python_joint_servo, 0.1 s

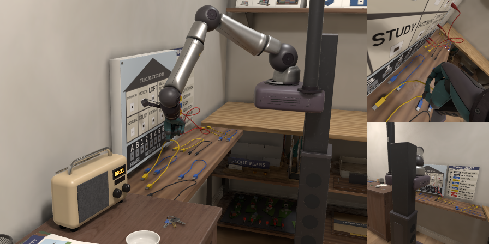R joints -28 64 22 86 124 -70 -16, 466 228 143, 6 0 -100, 11 -99 0, 0, tips 18 36 106, 19 49 108, 6 45 63, -10 43 56, -22 42 51. Torso joints 865. Base. Camera -117 1757 624, 32 -92 -24, -94 -33 1
arm.servo_j([-0.483, 1.124, 0.377, 1.499, 2.165, -1.217, -0.271])
arm.gripper.move(0.000)
arm.move_thumb(0.018, 0.036, 0.106)
arm.move_index(0.019, 0.049, 0.108)
arm.move_middle(0.006, 0.045, 0.063)
arm.move_ring(-0.010, 0.043, 0.056)
arm.move_little(-0.022, 0.042, 0.051)
torso.move(0.865)
base.move(0.000, 0.000, 0.000)

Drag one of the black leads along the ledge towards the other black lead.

arm.servo_j([-0.422, 1.149, 0.315, 1.621, 2.085, -1.074, -0.207])
arm.move_thumb(0.018, 0.044, 0.103)
arm.move_index(0.021, 0.042, 0.102)
arm.move_ring(-0.011, 0.043, 0.055)
arm.move_little(-0.021, 0.041, 0.052)
torso.move(0.866)
